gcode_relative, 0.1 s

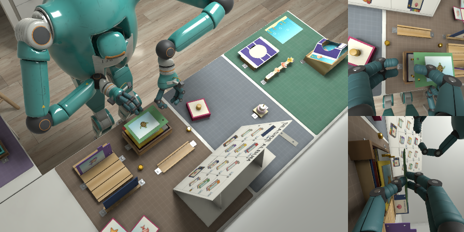R 369 -60 902, 98 17 3, -3 -1 100, 0, tips 0 -6 144, 12 7 146, -12 7 146. L 447 42 942, 44 -22 -87, -5 -97 22, 29, tips 0 24 130, 12 -22 131, -12 -22 130. Base. Camera 916 -425 2016, -34 36 -87, 65 76 6

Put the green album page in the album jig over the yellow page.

T1 G91 G1 X-0.7 Y0.7 Z-0.2 A0.2 B-0.3 C-0.1 S0.5
T2 G91 G1 X0.0 Y0.0 Z0.0 A0.0 B0.0 C0.0 S29.3
